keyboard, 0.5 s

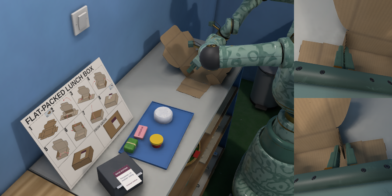R 315 921 1483, -46 85 26, 51 1 86, 16. L 210 920 1314, -44 86 26, 52 1 86, 1. Base. Camera 971, 0 64 77, 100 0 0

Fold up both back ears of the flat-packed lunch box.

R> a1 w1 k16 l28 L> x1
